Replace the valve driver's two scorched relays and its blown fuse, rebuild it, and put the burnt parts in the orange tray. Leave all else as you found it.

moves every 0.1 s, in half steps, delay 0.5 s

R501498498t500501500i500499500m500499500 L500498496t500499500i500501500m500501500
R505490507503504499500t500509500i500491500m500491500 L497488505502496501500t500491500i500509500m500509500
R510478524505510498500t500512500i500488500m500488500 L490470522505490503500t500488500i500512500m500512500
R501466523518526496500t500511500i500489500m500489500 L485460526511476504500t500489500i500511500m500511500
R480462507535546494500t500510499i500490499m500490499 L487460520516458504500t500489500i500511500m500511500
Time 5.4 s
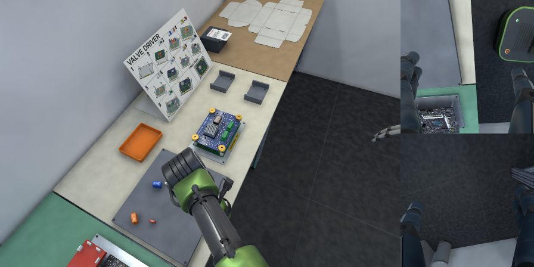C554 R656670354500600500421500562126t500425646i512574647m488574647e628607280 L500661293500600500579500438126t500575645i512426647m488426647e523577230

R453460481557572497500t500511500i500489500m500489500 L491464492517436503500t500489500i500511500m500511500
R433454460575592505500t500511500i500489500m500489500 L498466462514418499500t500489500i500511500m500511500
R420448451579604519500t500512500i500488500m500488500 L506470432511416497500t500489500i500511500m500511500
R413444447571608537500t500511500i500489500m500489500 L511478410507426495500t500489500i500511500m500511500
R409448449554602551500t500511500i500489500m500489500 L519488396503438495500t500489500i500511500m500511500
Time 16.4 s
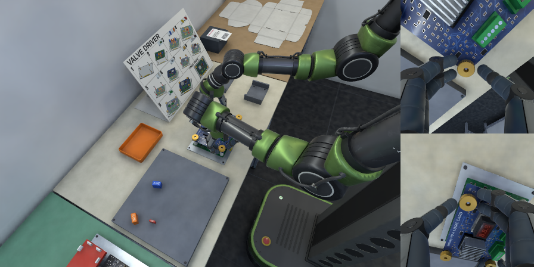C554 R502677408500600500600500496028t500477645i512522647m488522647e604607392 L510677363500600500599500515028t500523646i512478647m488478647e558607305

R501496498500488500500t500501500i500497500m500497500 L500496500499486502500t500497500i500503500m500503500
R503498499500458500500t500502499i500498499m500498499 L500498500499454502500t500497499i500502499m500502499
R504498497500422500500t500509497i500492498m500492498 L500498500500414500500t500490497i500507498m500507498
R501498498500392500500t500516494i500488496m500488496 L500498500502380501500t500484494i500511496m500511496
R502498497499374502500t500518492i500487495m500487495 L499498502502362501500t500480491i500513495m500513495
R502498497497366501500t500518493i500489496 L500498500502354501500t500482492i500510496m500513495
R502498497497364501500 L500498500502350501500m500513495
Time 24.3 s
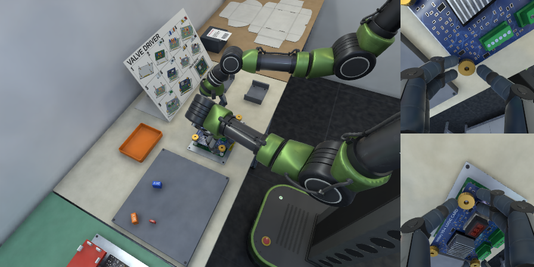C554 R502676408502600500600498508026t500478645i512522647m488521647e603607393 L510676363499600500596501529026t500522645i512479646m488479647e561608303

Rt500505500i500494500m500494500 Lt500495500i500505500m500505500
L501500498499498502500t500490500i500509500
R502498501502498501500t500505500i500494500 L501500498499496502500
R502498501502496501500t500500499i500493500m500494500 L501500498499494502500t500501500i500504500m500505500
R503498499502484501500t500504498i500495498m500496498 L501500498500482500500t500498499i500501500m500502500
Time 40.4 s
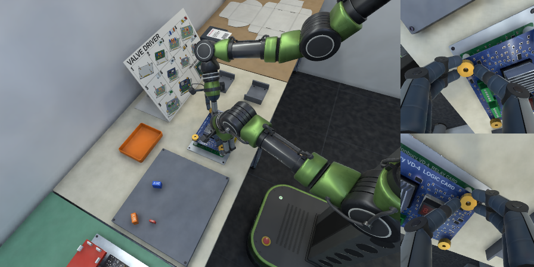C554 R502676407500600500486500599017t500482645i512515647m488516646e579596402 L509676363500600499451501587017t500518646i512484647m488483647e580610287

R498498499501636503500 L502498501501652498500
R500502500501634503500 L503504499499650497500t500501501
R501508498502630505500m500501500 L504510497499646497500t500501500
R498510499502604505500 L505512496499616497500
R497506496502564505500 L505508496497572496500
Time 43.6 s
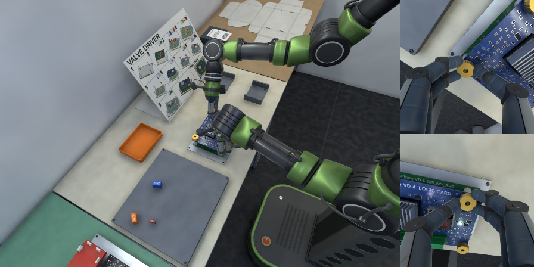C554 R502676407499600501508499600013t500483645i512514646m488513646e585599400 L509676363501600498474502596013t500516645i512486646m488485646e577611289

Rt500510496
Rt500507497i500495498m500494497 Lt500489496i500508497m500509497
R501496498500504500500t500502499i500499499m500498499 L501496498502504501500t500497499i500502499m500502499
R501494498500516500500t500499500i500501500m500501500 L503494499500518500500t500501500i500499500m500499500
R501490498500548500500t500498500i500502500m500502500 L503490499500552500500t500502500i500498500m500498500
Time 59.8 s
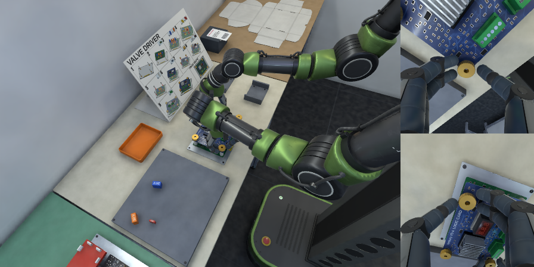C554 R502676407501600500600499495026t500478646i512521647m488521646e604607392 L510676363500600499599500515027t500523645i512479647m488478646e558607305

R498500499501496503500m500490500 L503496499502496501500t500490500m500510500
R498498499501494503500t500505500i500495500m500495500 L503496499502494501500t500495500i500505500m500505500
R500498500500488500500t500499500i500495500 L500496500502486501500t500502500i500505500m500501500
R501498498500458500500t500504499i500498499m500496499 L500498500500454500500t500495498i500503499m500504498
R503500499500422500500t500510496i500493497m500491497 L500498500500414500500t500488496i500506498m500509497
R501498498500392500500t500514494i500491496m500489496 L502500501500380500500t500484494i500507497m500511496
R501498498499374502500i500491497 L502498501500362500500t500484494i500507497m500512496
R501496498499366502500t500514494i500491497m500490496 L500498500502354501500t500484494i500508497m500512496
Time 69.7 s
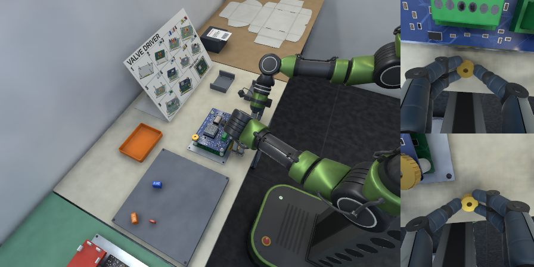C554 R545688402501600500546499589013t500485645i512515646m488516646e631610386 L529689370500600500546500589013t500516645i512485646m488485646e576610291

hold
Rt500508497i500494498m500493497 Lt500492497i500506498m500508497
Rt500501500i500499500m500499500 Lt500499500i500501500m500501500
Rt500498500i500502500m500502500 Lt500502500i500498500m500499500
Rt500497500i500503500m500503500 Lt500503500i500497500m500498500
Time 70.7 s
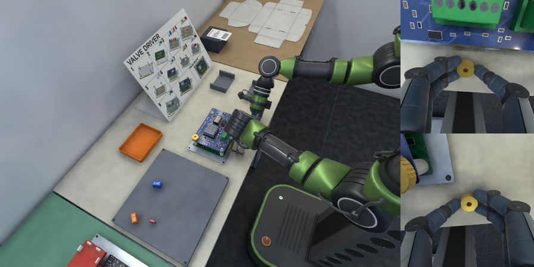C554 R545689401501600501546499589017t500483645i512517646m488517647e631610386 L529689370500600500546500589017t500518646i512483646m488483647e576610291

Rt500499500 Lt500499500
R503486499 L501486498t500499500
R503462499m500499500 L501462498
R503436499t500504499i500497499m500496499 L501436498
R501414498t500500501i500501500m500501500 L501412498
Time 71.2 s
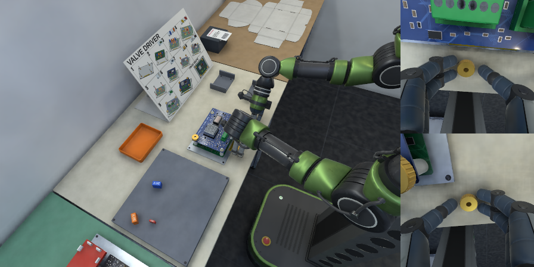C554 R545689401501600501546499589029t500476645i512522646m488522647e631610386 L529689370500600500546500589030t500525646i512478646m488478647e576610291

R492406498500514500500m500501500 L488406500500508500500
R480410495500538500500 L464412503498522499500
R463428493500568500500 L431430509498540499500
R449452490500592500500 L401454513498556499500
R438472488499608502500 L381474516500566500500
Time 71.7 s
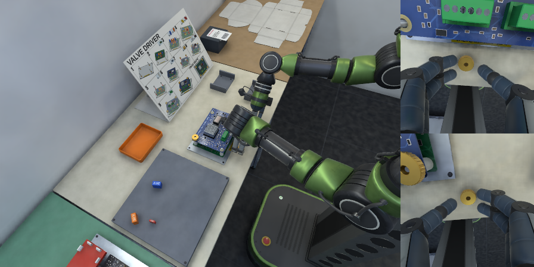C554 R545683401500600501546499589027t500477645i512521646m488521646e632610386 L529683370500600501546500589029t500524646i512478646m488478647e576611290

R433482485499616502500 L372484516500572500500
R437486485500612504500 L369488516500574500500
R444488485500598504500 L370488515500576500500
R461490487500572504500 L382488514500570500500
R477492492 L402488512500558500500
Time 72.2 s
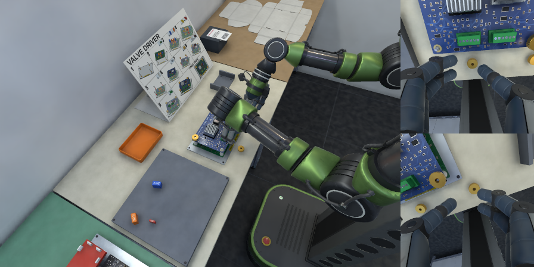C554 R540669401502600501575498566029t500476646i512523646m488522646e634610386 L518669371500600500564500577029t500524646i512478646m488478647e571610296

R489496496 L429490508500542500500
hold
hold
hold
hold
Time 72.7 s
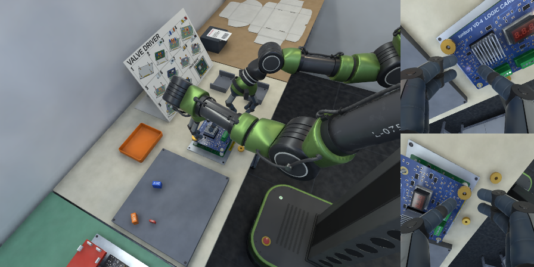C554 R529667398501600500600499506029t500476646i512523646m488522646e632610387 L493667374500600500593500537029t500524646i512478646m488478647e547602314

hold
hold
R503516499500502500500 L500516500499512502500
R505534498 L500534500499522502500
R505542498 L501544498499528502500
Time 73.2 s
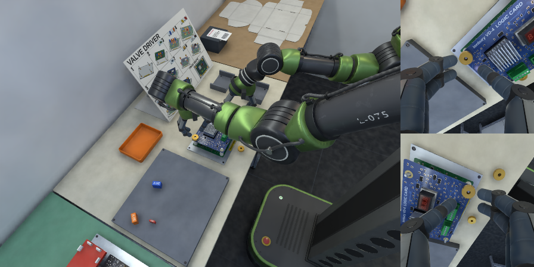C554 R528667398500600500600500501029t500476646i512523646m488522646e631610387 L486666375500600500597499523029t500524646i512478646m488478647e537596320

R504542497 L501542498500528500500
R503536499 L501534498500524500500
R503530499 L501530498500518500500
R503520499 L504520497500512500500
L504510497
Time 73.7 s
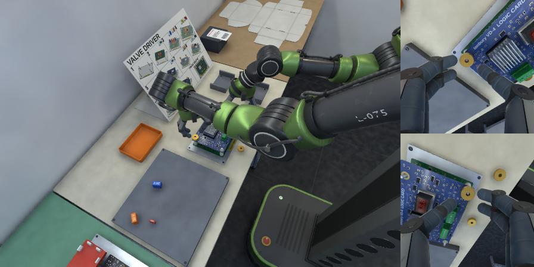C554 R528670398500600500600500501029t500476646i512523646m488522646e631610387 L486670375500600500599500517029t500524646i512478646m488478647e536595321

R501504498
hold
hold
hold
hold
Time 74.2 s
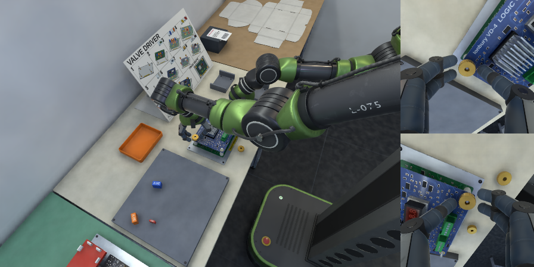C554 R528676398500600500600500501029t500476646i512523646m488522646e631610387 L485676375500600500600500503029t500524646i512478646m488478647e532591324

R501498498500498500500t500505499i500497500m500496500 L501498498500498500500t500496500i500504500m500504500
R501498498502496501500t500512499i500489500m500489500 L502498497500496500500t500489500i500511500m500511500
R499496497502494501500 L502498497500494500500t500495499i500503499m500504499
R501498498502488501500t500504499i500497499m500497499 L504498497500488500500t500498500i500502500m500503500
R501498498500458500500t500508496i500497498m500496497 L501498498499458502500t500498499i500501499m500501499
R503500499500422500500t500514493i500492496m500491495 L500498500499422502500t500490497i500507498m500507498
R504498497498388499500t500515493 L502498501500390500500t500484494i500512496m500512496
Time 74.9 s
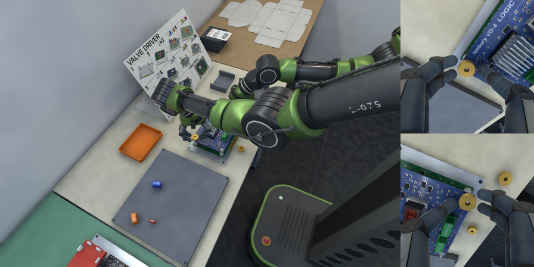C554 R528676398500600500600500501026t500478646i512522646m488521646e631610387 L485676375500600500600500503026t500522646i512479646m488479647e532591325

R504498497500368500500t500516493i500490496m500489496 L500498500502368501500t500485494i500510497m500510497
R504496497497356501500i500491497 L500498500502356501500t500484494i500510497m500509497
R504496497497350501500m500490497 L500498500502350501500t500483493i500511497m500510497
R504496497497346501500i500492497m500491497 L500498500502348501500t500482492i500512496m500510496
R503498499497346501500 L498498499502348501500
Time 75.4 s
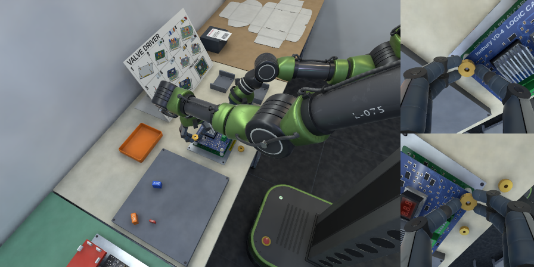C554 R528677398501600501597499526015t500483645i512515645m488515645e630611387 L485676375500600499596501528016t500518646i512484646m488485646e534594322

R503498499497350498500 L498498499503350502500
R504496500497354498500 L498498499503356504500
R503496499497384498500 L498496499504384505500
R503496499499426497500 L497496501503428504500
hold
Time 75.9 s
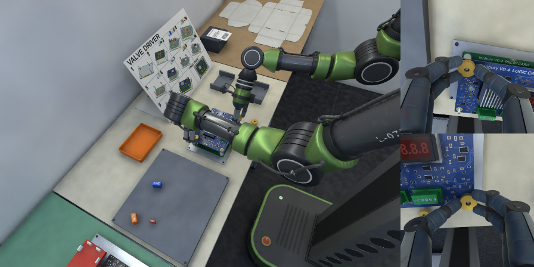C554 R528677398500600502533499594014t500484644i512514645m488514645e619610390 L485677375501600498531502595014t500517645i512485646m488487646e547603311

Lt500485494i500510496m500509496
L501498498501496503500t500488496i500509497m500509497
Lt500486495i500511496m500511496
Lt500485494i500512495m500512495
Lt500483493i500513495
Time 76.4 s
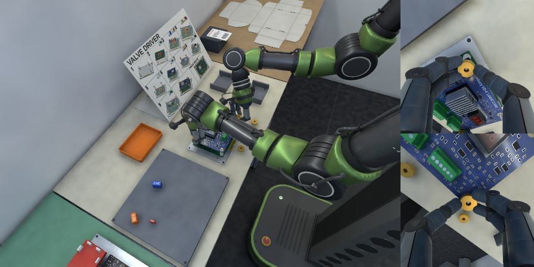C554 R528676398499600500455500589014t500484644i512515645m488515646e605607393 L485676376501600499454501589014t500517645i512485646m488486646e558607305

Lm500512495
hold
hold
R500496500
hold
hold
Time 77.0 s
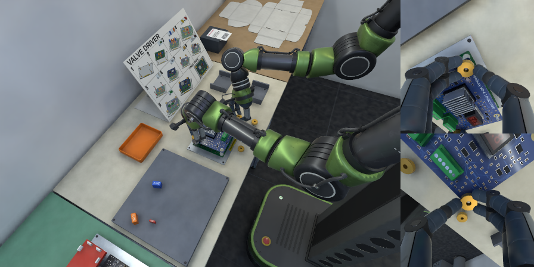C554 R528676398500600500453500588014t500484644i512515645m488515646e603607393 L485676376500600500451500587014t500516645i512485646m488486646e559607305

R500494500499504502500t500511496i500493498m500493498 L501496498500504500500t500488496i500509497m500509497
R500492500499514502500t500503499i500498499m500498499 L501494498500514500500t500497499i500503499m500503499
R500488500500550500500t500499500i500501500m500501500 L501488498500550500500t500501500i500499500m500499500
R500484500500592500500t500498500i500502500m500502500 L501484498500590500500t500502500i500498500m500498500
R501484498500624500500t500498500i500503500m500503500 L501484498500624500500t500503500i500497500m500496500
R501490498499642502500 L503490499501642498500i500496500
R502496497499648502500 L503494502503650499500t500502499m500497500
R501498498499650502500t500499500i500502500m500502500 L503496502504652497500
R501498498499650502500t500498500i500502501m500502500 L503496502502652497500
R501500498499650502500i500503501 L504496500502652497500i500499500m500499500
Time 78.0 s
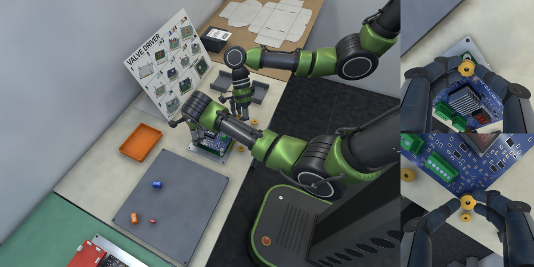C554 R528675398500600501472499596017t500482645i512516645m488516646e606608393 L485676375500600499470501595017t500519646i512484646m488484646e557607305

R501506498500644504500t500498501 L505502498499644497500t500500501i500499500m500498500
R501512498500634504500m500501501 L505508498499636497500
R498510499502602505500 L505510498499604497500i500499500
R498506499502562505500 L505506498499564497500t500501500
hold
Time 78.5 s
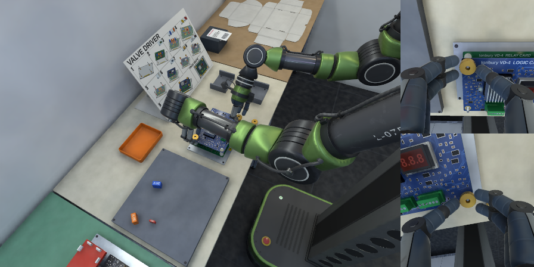C554 R528674398501600501565498576022t500480645i512519646m488519646e622610389 L485675375499600499563502578024t500522645i512480646m488481646e544601313

hold
hold
hold
R504502497500498500500t500503500i500499501m500497500 L500496500500498500500t500499500i500501500m500501500
R505502498500494500500t500506500i500491501m500494500 L500496500500494500500t500490500i500510500m500509500
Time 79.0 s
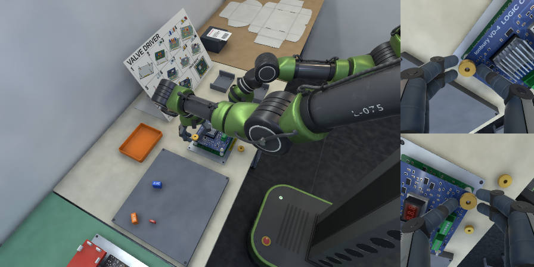C554 R528676398501600500600499505026t500478646i512521646m488521647e630610387 L485676375499600500600501507025t500522646i512479646m488479646e533592324

R505502498i500495500 Lt500497500i500502500m500501500
R504500497501486498500t500506500i500494500m500494500 L501498498500486500500t500492497i500506498m500506498
R504500497499458497500t500502499i500497499m500498499 L501498498500458500500t500488494i500508496m500508496
R504500497499422497500t500509496i500493497m500495497 L500498500500422500500t500484493i500511496m500511496
R504500497500388500500t500515493i500488495m500491496 L500498500500388500500i500509497
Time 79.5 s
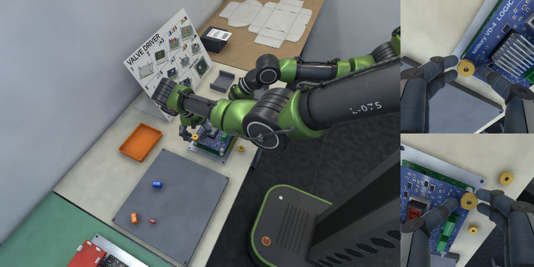C554 R527676398500600500600500501025t500478646i512521647m488521647e631610387 L486676375500600500600500502026t500523645i512479646m488479646e533592324

R502500497499368502500t500520491i500485494m500489496 L500496500500368500500i500509497
R502498497499356502500i500488496m500491497 L500496500500356500500
R505498496497350501500t500518492 L500496500502350501500
R505498496497348501500 L500496500502348501500
R504498497497348498500 L498496499503346502500
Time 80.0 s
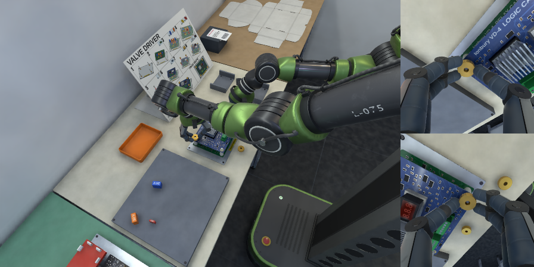C554 R528676398501600500598499520017t500481646i512516647m488515646e630611387 L486676375500600500598500521014t500517644i512486645m488485645e534594322

R504498497497350498500t500517493i500487495 L498496499503350502500
R505498498497354498500 L498496499503354502500
R504498497497384498500 L498496499505384503500
R504498497498428499500 L500496500505428503500
L500496500503466504500
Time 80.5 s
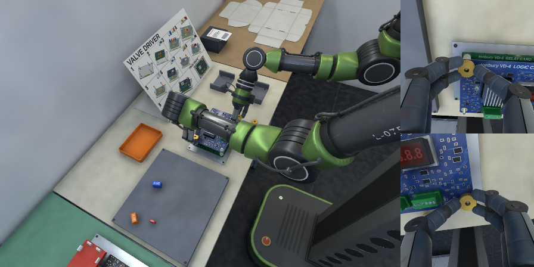C554 R528677398500600502542498591013t500483645i512514646m488513646e619610390 L485676376500600498540502591014t500517644i512486645m488485645e547603311

R504498497
Rm500489496
hold
Rt500515494 Lt500488495m500510497
Rt500507498i500493498m500495499 L501496498502502501500t500494498i500504499m500505499
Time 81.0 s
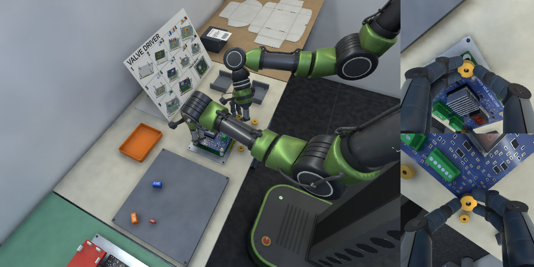C554 R528677398499600500457499590013t500484645i512514646m488514646e604607393 L485676375501600500455501590014t500516644i512486645m488485645e558607305

R504496497500506500500t500499500i500500501m500501500 L501494498502506501500t500501500i500499500m500501500
R502492497500536500500t500498500i500502500m500502500 L501492498500534500500t500502500i500499500m500499500
R501486498500578500500t500497500i500502500m500503500 L503486499500574500500t500503500i500498500m500498500
R501486498500616500500t500497500i500503499m500503500 L503486499500612500500t500501500
R500488500500638500500t500497500 L504488500500638500500
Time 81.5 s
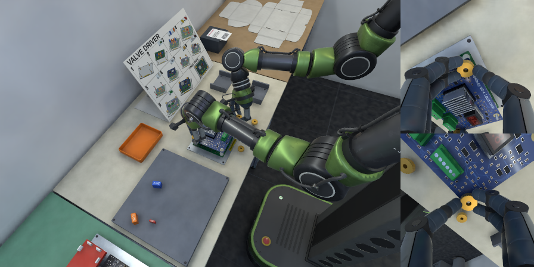C554 R528677398499600500452499588013t500484645i512515647m488514646e604607393 L485676376500600500451500587014t500516644i512486645m488484645e559607305

R501492498497648501500i500502499 L503492502503648499500
R499496497497650501500i500502500m500502500 L503494502503652499500
R498496499498652503500t500499500 L502496501502652497500t500501500i500498500m500499500
R498496499501652503500m500502500 L503496499502652497500t500502500i500497500m500498500
R498500499500648504500t500499500 L503500499500646496500t500503501i500497501
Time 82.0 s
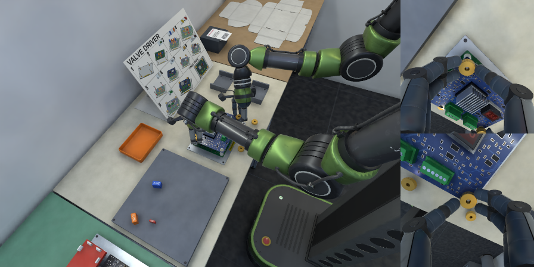C554 R528675398500600501490499600021t500480645i512519647m488518646e608608393 L485675375500600499488501599019t500519644i512483646m488482646e556607306

R498506499500640504500 L505508498499638497500i500497501m500498501
R497510498501620507500 L505510498499618497500
R497508498501580507500 L505508498499580497500
L505502498
hold
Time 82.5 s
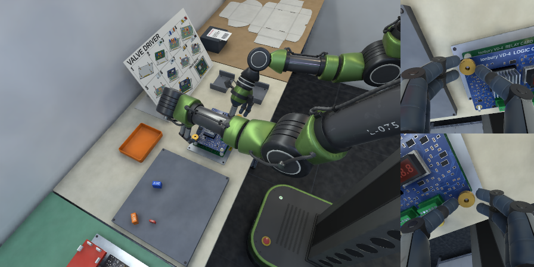C554 R529675398503600501579497561025t500479645i512521647m488521647e624610389 L485674375499600500579501561022t500520644i512481646m488481646e542600314

hold
hold
hold
R501498498500498500500t500506501i500495500m500495500 L501498498499498502500t500494500i500505500m500506500
R501496498500496500500t500510501 L501498498499496502500t500490500
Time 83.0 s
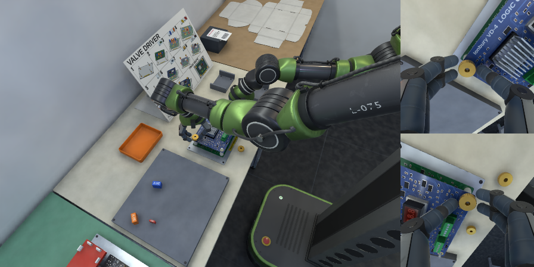C554 R528677398500600500600500502026t500478645i512521647m488521647e631610387 L486676375500600500600500504025t500522645i512479647m488479647e532591324

Rt500506500i500495500m500495500 L501500498499494502500t500496500i500505500m500506500
R503498499501488498500t500500499i500494500m500495500 L501500498500488500500t500501500i500505500m500506500
R504498497501458498500t500506498i500497499m500498499 L500500500500458500500t500496498i500503499m500503499
R504498497501422498500t500513495i500493497m500494497 L500500500500422500500t500488495i500507497m500507497
R502498497500388500500t500520492i500490495m500491496 L503500499500388500500t500481492i500510495m500511495
R504498497499368502500t500521491i500488495m500489496 L500498500502368501500t500481492i500511496m500512495
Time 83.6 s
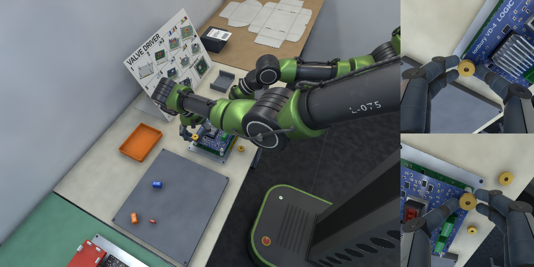C554 R528676398500600500600500502020t500481646i512518647m488518647e631610387 L486676375500600500600500503019t500518646i512482647m488482647e533591325

R504498497499356502500 L500496500502356501500
R504498497497350501500 L500496500502350501500
R504498497497348501500 L498496499502348501500
R504498497496348500500t500519492 L498498499502348501500
R504498500498350499500 L498498499503350502500
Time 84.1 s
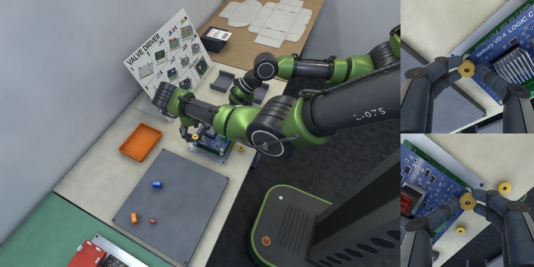C554 R528676398501600501594498534016t500482646i512515646m488515646e629611387 L485676375500600499593501536015t500518645i512485646m488486646e536595320

R504498500498354499500 L498498499503356502500
R503496499499384497500 L498496499503384504500
R503496499497426496500 L500496500503428504500
Ri500487495
hold
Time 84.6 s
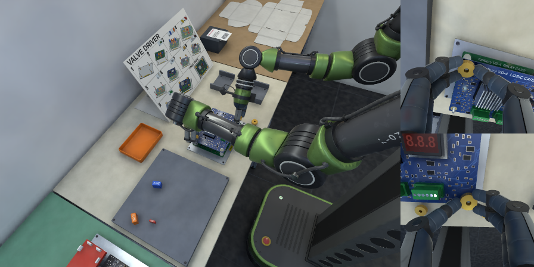C554 R528676398499600502523499597014t500484645i512515646m488514646e615610391 L485676376501600498521502598014t500517645i512486646m488486646e550604309

hold
hold
Rt500517493 Lt500485494
R501496498500504500500t500508497i500494498m500495498 L501496498502504501500t500493497i500505498m500506498
R501494498500514500500t500499500i500501500m500501500 L501494498500514500500t500501500i500499500m500499500
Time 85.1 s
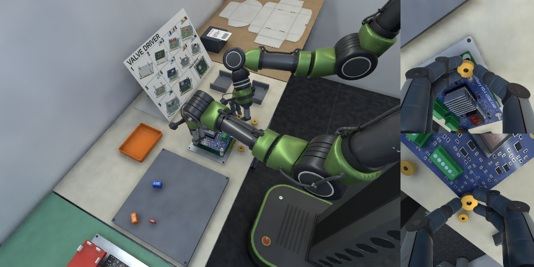C554 R529676398499600500454500589014t500485645i512516646m488515646e604607393 L485676376501600500452501588013t500516644i512485646m488485646e559607305

R501490498502550501500t500498500i500502500m500501500 L501490498500550500500t500502500i500498500m500498500
R501484498502592501500t500497500i500503500m500502500 L501484498500590500500t500503500i500497500m500497500
R501486498500624500500t500497500i500504500m500503500 L503486499500624500500t500503500i500497500m500497500
R501490498499642502500t500497500m500503500 L503490499503642499500i500497500
R501496498499648502500t500497500i500502500 L504494500503648499500m500498500
R501498498499650502500m500502500 L503496502503650499500
